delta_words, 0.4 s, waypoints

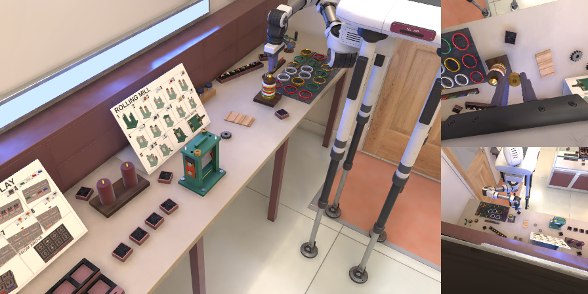R 231 869 1522, 0 100 1, -54 1 -84, 23. Base. Camera 1110, 0 66 75, 100 0 0

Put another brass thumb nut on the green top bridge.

R left 79 near 137 ccw 19 close 23 B500500500
